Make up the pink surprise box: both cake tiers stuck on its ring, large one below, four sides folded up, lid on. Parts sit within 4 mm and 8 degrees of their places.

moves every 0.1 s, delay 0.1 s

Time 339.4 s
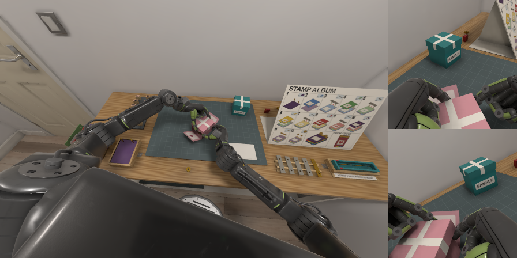C555 R521636342444557560573499568038t514510625i515583625m506544574r490540566l479539560e584618243 L512630351538583460428500431057t514503625i515405626m507456565r490458557l478458552e415597309 E519555

R504500493499502500500e516484516 L501500498502501502500
R510500484498506499500t500503500i500495500r500500499l500500499e508496499 L502501498504501503500
R505501477497511499500t500508499i501490499m500500497r500500497l500500498e494508491 L502501498503500503500
R493504474496514498500t500513498i501485498l501500497e477516493 L501501498
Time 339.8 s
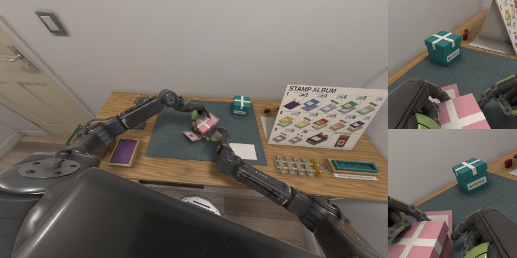C555 R523636338449559563578500563036t516512625i515581626m506544574r490540566l479539560e590612249 L512631351536586463427500431057t515502625i515405626m507456565r490458557l478458552e415596309 E519555

R484506475496516498500t500497500i500504500m500500501r500500501l500500501e464519497 L499501499
R480506477496517498500 L498501501
R478506480496517498500l500500501 L497501502
R477505483496516498500 L497500502
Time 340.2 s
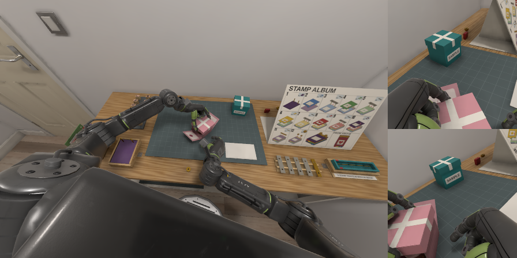C555 R517639328466563570590501543035t515512625i515581626m506544574r490540566l479539560e578619247 L512631351535586463427500431057t515502625i516405626m507456565r490458557l478458552e415596309 E519555

R477504492496513498500 L498500502499500502500
R478502504497510498500e463498516 L499499501496500505500
R481500511498507499500l500500501e473491524 L501497500493500508500t501493501i499508501
R485499512499505499500e481489524 L502496500491500510500
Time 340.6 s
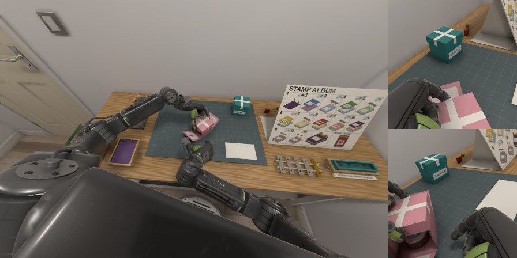C555 R508641327481567571597500526038t515510625i515583626m506544574r490540566l479539559e559622250 L511631352531586460427494431057t515502625i516405626m507456565r490458557l478458552e417596311 E519555

R491498508499503500500e488492517 L503496501490500510500
L504496501490500510500
R500499499 L504496501491499510500
L504497501493499509500
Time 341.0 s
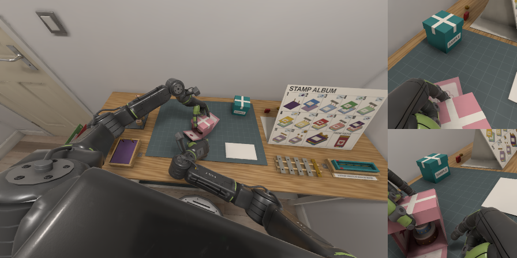C555 R505641330484568571598500522038t515510625i515583626m506544574r490540566l479539560e554619257 L512629353519583448430475434057t516502625i515405626m507456565r490458557l478458552e424592316 E519555

L503498501494500507500
L502499501495500505500
L501499500497500503500
hold
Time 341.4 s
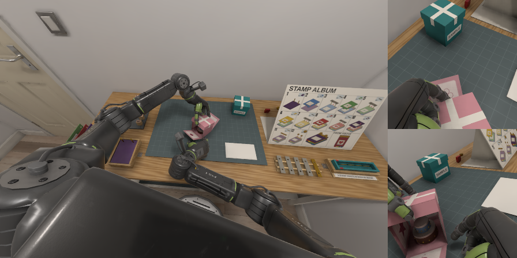C555 R504641330483568571597500522038t515510625i515583626m506544574r490540566l479539560e554619257 L513628353512580441433463436057t516502625i516405626m507456565r490458557l478458552e430589320 E519555

hold
R501498499
R506495504 L500500499500500501500
R511492509 L499501499499500501500
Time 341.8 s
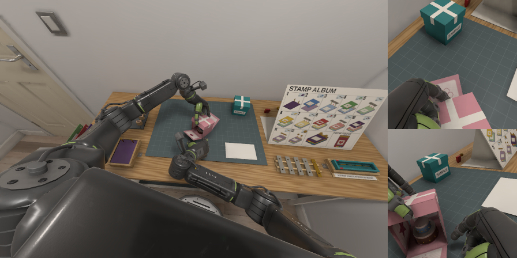C555 R505640331483568571597500522038t515510625i515583626m506544574r490540566l479539560e554619257 L513628353511580441433462436057t516502625i515405626m507456565r490458557l478458552e430589321 E519555

R513493511 L499501499499500502500
R512496511e511492511 L499501499
R512497510e513489515
R512497510
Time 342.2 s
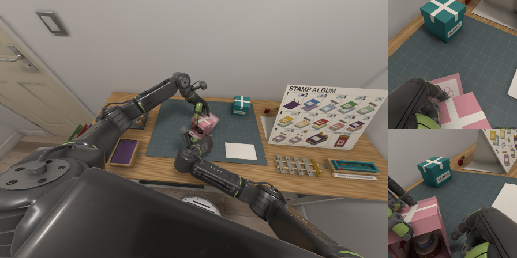C555 R510639336483568571597500522038t515510625i515583626m506544574r490540566l479539560e557617259 L512629354510580441433461436057t516502625i515405626m507456565r490458557l478458552e431589321 E519555

R512497510
R513496510
R512497510
R511498509 L500501498
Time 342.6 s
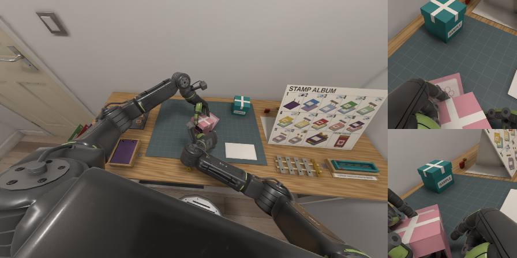C555 R515638340483568571597500522038t515510625i515583626m506544574r490540566l479539560e562615262 L512629354510580441434461436057t516502625i515405626m507456565r490458557l478458552e431589321 E519555

R507498505 L499502497502500498500
L497503495505500495500
L495503494506501493500
Rt502504500 L496503494507501492500
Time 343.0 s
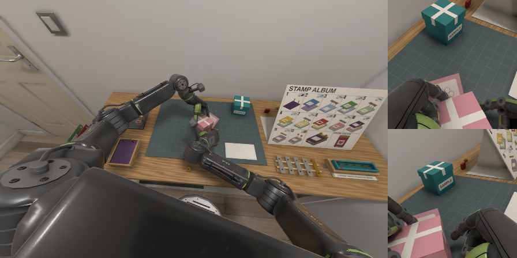C555 R517638342483568571597501523041t513507624i515583626m506544574r490540566l479539560e563614262 L511629353514582445432468435057t516502625i515405626m507456565r490458557l478458552e428590319 E519555

L497504495508500491500
Rt503505500 L498504496508500491500
Rt503506500 L498504496507500492500t499494501
L499504497506500494500
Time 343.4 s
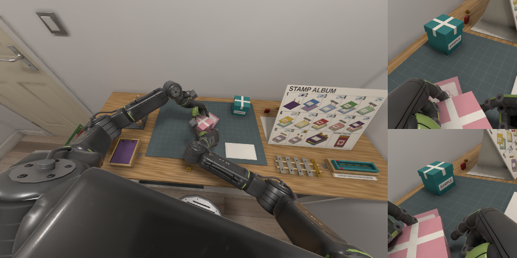C555 R517638342483568571597500523040t514508624i515583626m506544574r490540566l479539560e564614262 L511631352524586454428484432057t517502625i515405626m507456565r490458557l478458552e421593314 E519555

L500503498503500496500
Rt504506500
hold
hold
R507499489500497500500 L500501498501499500500
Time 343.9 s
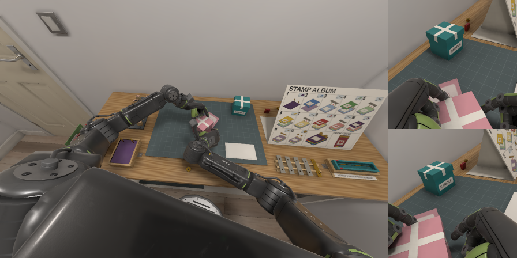C555 R517638342483568571597500523038t514510624i515583626m506544574r490540566l479539560e564614263 L511631353529586458428491431057t516502625i515404626m507456565r490458557l478458552e418595312 E519555

R513499480500492500500 L500501498502498500500t498494500
R517500479500489500500t502504499 L500501498503499499500
R517501484501487500500t500500499 L501501498503499497500
R516501496501484500500t498497500 L500500498504500496500
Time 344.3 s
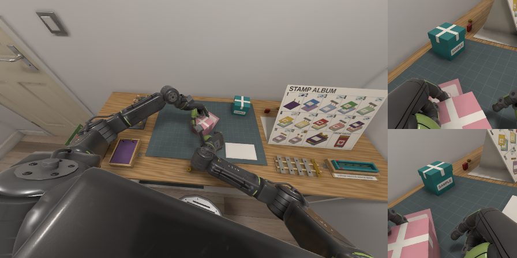C555 R521637336477568569595500532034t517514624i515583626m506544574r490540566l479539560e573615257 L511631352530587461429494430057t516503625i515405626m507456565r490458557l478458552e417595311 E519555

R516501506500483500500t498496501 L500499499505500495500
R516500512500483500500t498497501 L500498499506500494500
R516501513500482500500e535480499 L500496499507500494500
R516501514500482500500e533478500 L499496498507500494500
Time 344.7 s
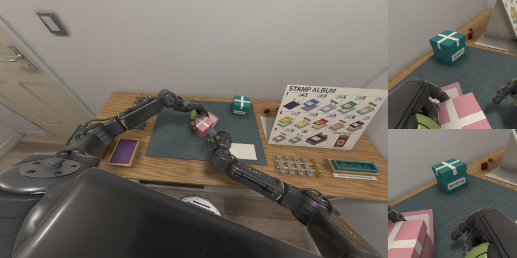C555 R527638337461568562584500554037t516511624i515583626m506544574r490540566l479539560e588611253 L511631353537587467429503429057t515503624i515406626m507456565r490458557l478458552e414597308 E519555

R516501514500483500500e529478499 L499496497507500493500
R516500514500483501500e526478499 L498497496507501493500
R516500514500482501500e523477501 L498497496507500493500
R515500514501482500500e520476504 L498497497507500493500
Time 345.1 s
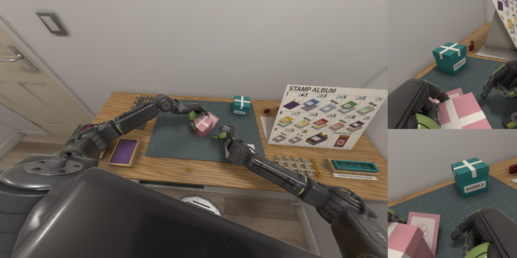C555 R533639343446568549567500574038t515510625i515583626m506544574r490540566l479539560e601601253 L510630352545586475430516431057t516503624i515406626m507456565r490458557l478458552e410598304 E519555

R514500515501483500500 L498497497507500493500
R509501516500483500500 L498498497507500494500
R503500518500483500500 L498498497506500495500t498492501i501506501
R495499519500485500500 L499499498503500496500
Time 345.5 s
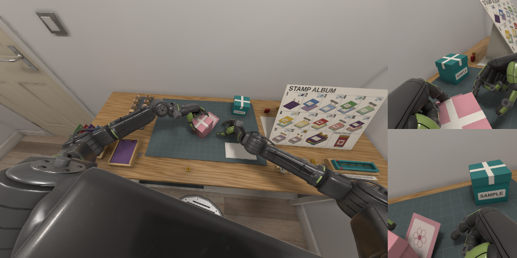C555 R538640351434568531543500590038t515510625i515583626m506544574r490540566l479539560e608588259 L509629352553583485432531433057t516503624i515406626m507456565r490458557l478458552e405599299 E519555

R489498519500488500500 L500499499501500498500
R488499515500491500500
R491499511500494500500
R495498505500497500500
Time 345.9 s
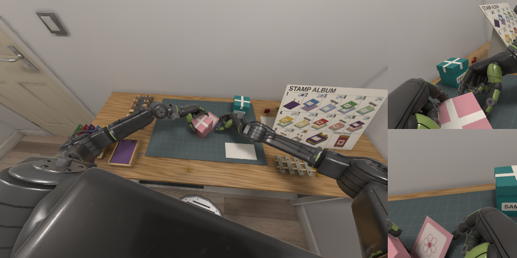C555 R535640357430568521529500596038t515510625i515583626m506544574r490540566l479539560e605581267 L509629351555582486433533433057t516503624i515406626m507456565r490458557l478458552e405599298 E519555

hold
hold
hold
R496499493 L501500499502500499500
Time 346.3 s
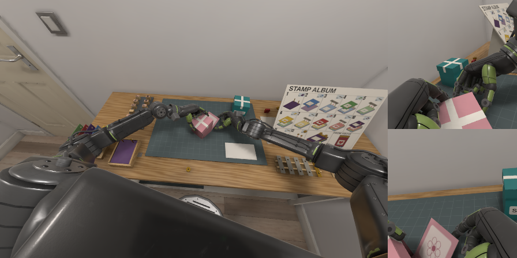C555 R534640359429568519526500597038t515510625i515583626m506544574r490540566l479539560e604579270 L509629351555582486433533433057t515503624i515406626m507456565r490458557l478458552e405599298 E519555

R491498489500501500500 L502500499502500498500
R490498487 L502500499502500498500
R490497488501501500500 L502500500503500498500
R490498489
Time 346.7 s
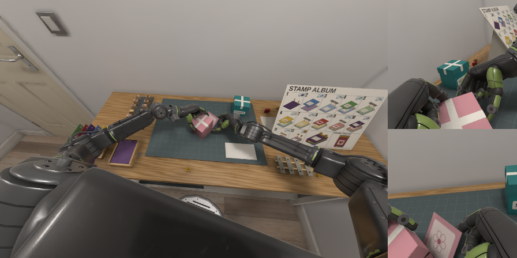C555 R530639355430568520527500596038t515510625i515583626m506544574r490540566l479539560e604583267 L510629352557581488434536434057t515503624i515406626m507456565r490458557l478458552e405600298 E519555

R490498489e499505497
R490498489
R491498489
R491498489
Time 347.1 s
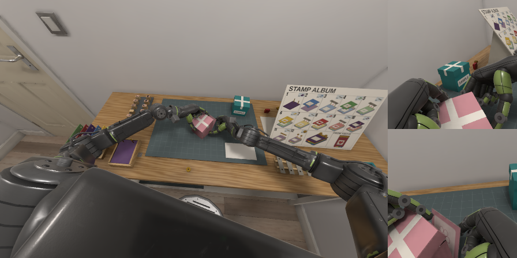C555 R526639351430568520527500596038t515510625i515583626m506544574r490540566l479539560e604586265 L510629352557581489434538435057t515503624i515406626m507456565r490458557l478458552e405600297 E519555

R491497490 L502500499500500500500
R495498494 L503501500497500502500
L504502502495500505500
L504502503493500507500
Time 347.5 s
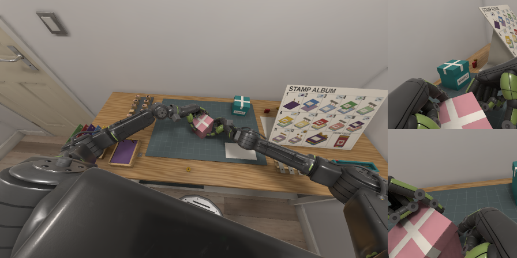C555 R523638348430568520527500596038t515510625i515583626m506544574r490540566l479539560e604588264 L511629352555582487433534434057t515503624i515406626m507456565r490458557l478458552e406600298 E519555

Ri500500499 L504502502492500508500
R500499499 L503502502492500508500
R500499499 L503502501492500508500
R503499501 L502502500493500507500
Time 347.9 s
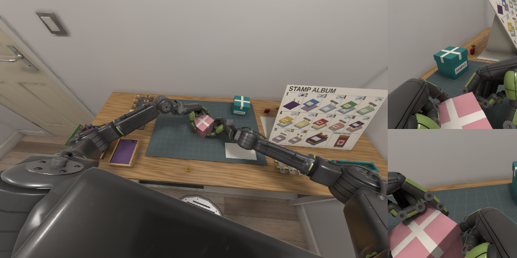C555 R523639348430568520527500596038t515510625i515584625m506544574r490540566l479539560e604588264 L511631353545586477430518431057t515503624i515406626m507456565r490458557l478458552e410599303 E519555

R506499504 L501502499494500506500
R512499505 L501503499494500506500
R515499503 L500503499494500506500
R511499502i500500501 L500502499496500504500
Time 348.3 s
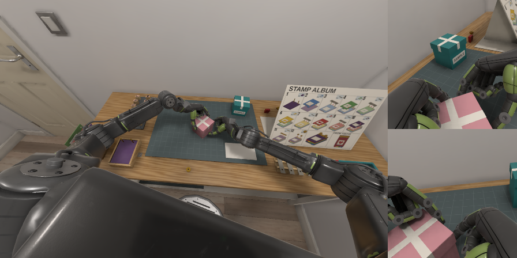C555 R526639350430568520527500596038t515510625i515583625m506544574r490540566l479539560e604587264 L511632353537587468429504430057t515503624i515406626m507456565r490458557l478458552e414597307 E519555

R504499500 Lt500492501
hold
hold
R509490493 L500500498t501494501i500505500
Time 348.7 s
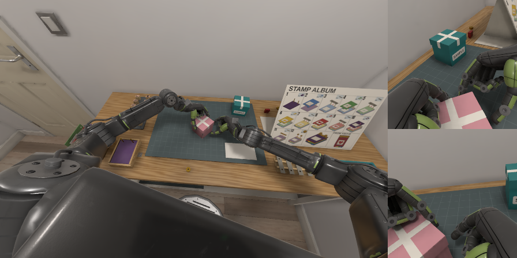C555 R528639350430568520527500596038t515510625i515584626m506544574r490540566l479539560e605586264 L511632353535588466429501430057t514503624i516406626m507456565r490458557l478458552e415597309 E519555

R520481486 L500499498t500498500i500502500
R527476482e526475485 L500498498t500501500i500499500
R528475481e526472483 Lt500503500i500497501
R527474481 Lt500505500i500496500
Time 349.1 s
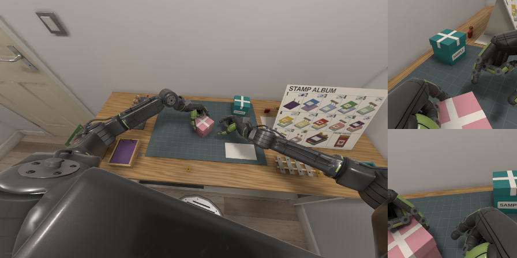C555 R536631344430568521528499596038t515510625i515584626m506544574r490540566l479539560e612580259 L511632353534588466429501430059t514504624i516404626m507456565r490458557l478458552e415596309 E519555

R525476483 L500497499t500509499i500491498m500501504r500502503l500501502
R519482487 L499488500i500492497m500500506r500502504l501503503
R513487490 L497477501t501504499i500491497m500500506r500501503l501502504
R507493494 L491470503t501501500i500497499m500500505r500500502l501502503e492485507
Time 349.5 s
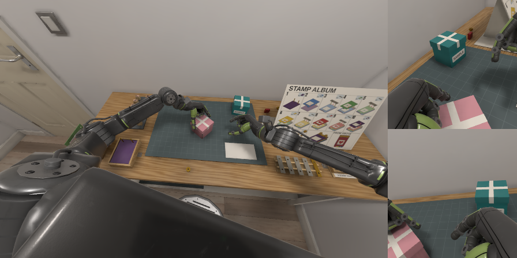C555 R546622338430568521528499596038t515510625i515584626m506544574r490540566l479539560e621570251 L511629353534587466429501430071t514512623i516396624m507456569r490460560l479461554e415596309 E519555

L482469504m500500504r500500502l500500502
L470472504r500500502l500500502
L460476505r500500502l500500502
L456479506r500500502
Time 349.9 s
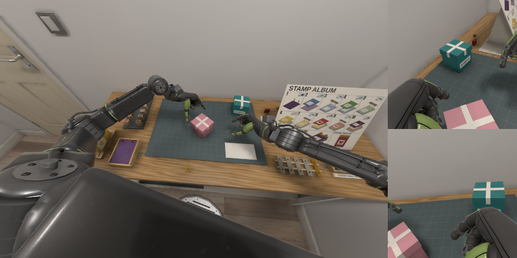C555 R547621337430568520527500596038t515510625i515584626m506544574r490540566l479539560e622568249 L501617355534588466429501430073t515513623i516394623m507456574r490459563l479461557e408589310 E519555

L460481505r500500502l500500502
L469486503r500500502
L479490502
L490494501
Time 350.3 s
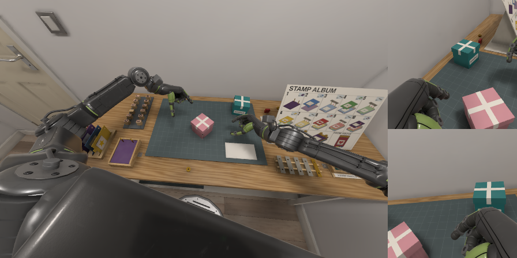C555 R547621337430568520527500596038t515510625i515584626m506544574r490540566l479539560e623568249 L486610358535588466429501430073t515513623i516394623m507456574r490459565l478461559e399582306 E519555

hold
L500499499
hold
L500499499
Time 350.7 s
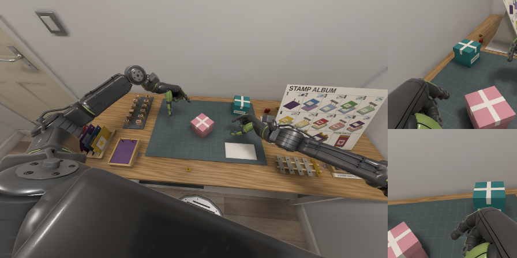C555 R547621337430568520527500596038t515510625i515584626m506544574r490540566l479539560e623568249 L484609358534588466429501430073t515513623i516394623m507456574r490459566l478461560e397581305 E519555

hold
hold
hold
hold
